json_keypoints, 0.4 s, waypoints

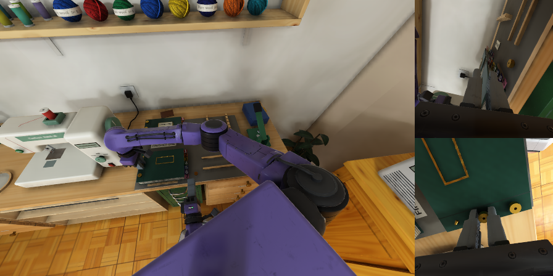R 517 83 825, 0 0 -100, -85 52 1, 16. L 318 -82 827, 91 -41 0, -4 -9 -99, 13. Base. Head -31 54. Camera 113 -38 1425, 50 -31 -81, -52 -85 0
{"right": {"points": [517.8, 82.1, 944.5, 532.8, 73.0, 824.4, 502.0, 92.0, 824.6]}, "left": {"points": [208.0, -33.3, 827.5, 317.0, -83.5, 810.8, 318.4, -80.4, 844.0]}, "base": [0.0, 0.0, 0.000], "head": [-0.546, 0.939]}

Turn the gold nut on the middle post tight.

{"right": {"points": [517.7, 82.3, 944.5, 516.4, 68.1, 824.5, 518.2, 97.1, 824.5]}, "left": {"points": [208.0, -33.3, 827.3, 317.1, -83.5, 810.8, 318.4, -80.4, 844.0]}}
